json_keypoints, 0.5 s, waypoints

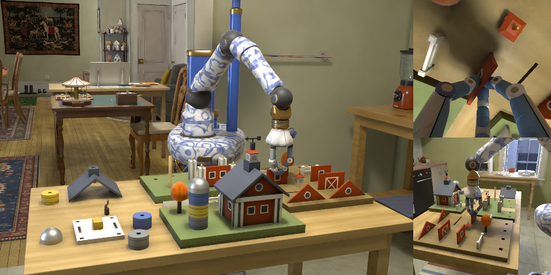R 487 300 54, 0 0 -100, 93 36 0, 3, tips 0 -11 148, 6 6 148, -7 6 147. Base. Camera 2021 96 488, -98 -3 -21, -3 100 2
{"arm": {"points": [486.4, 300.3, 173.8, 476.1, 296.4, 53.7, 497.2, 304.6, 53.8], "thumb": [0.0, -10.8, 148.2], "index": [6.5, 5.6, 147.7], "middle": [-6.5, 5.6, 147.3]}, "base": [0.0, 0.0, 0.000]}

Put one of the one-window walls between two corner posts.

{"arm": {"points": [487.4, 290.7, 210.0, 477.8, 286.4, 90.0, 497.4, 295.2, 90.0], "thumb": [0.0, 8.8, 137.0], "index": [-2.5, -8.2, 139.4], "middle": [3.4, -8.3, 138.2]}}
